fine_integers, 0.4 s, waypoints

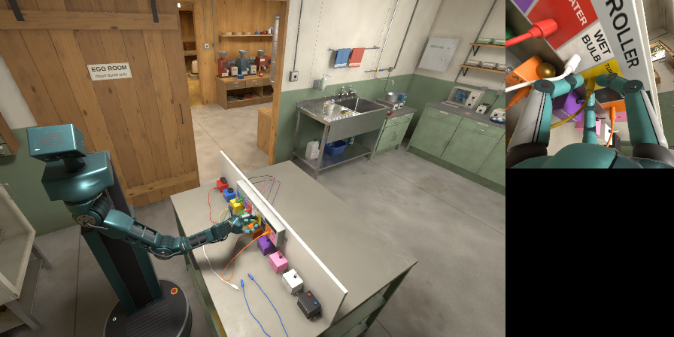R 224 662 1021, 7 97 -24, 88 6 48, 24, tips 0 -20 152, 18 10 152, -18 10 152. Base. Camera 957 203 1943, -71 42 -56, 49 87 3
22445,66174,102126,-11218,-17768,-14440,2416,0,-2049,15213,1757,1015,15211,-1763,1018,15245,0,0,0

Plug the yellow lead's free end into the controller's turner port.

22433,65989,102216,-11220,-17765,-14456,2735,0,-2399,15316,1780,1070,15191,-1765,1061,15223,4,0,-4
